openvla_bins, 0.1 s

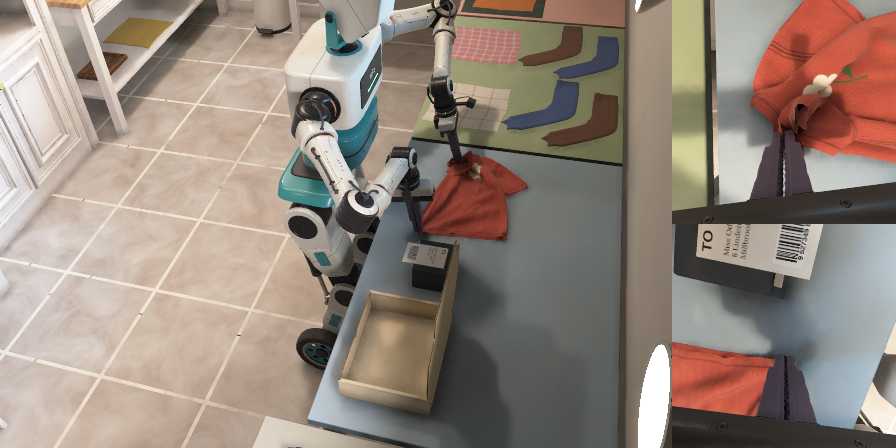R 242 6 2006, 24 71 66, -95 1 32, 2. L 401 -223 2249, 30 77 56, -21 63 -75, 4. Base. Camera 1452, -7 -72 -69

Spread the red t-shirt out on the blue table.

125 130 131 128 128 128 0 128 128 128 128 128 128 0 128 128 128
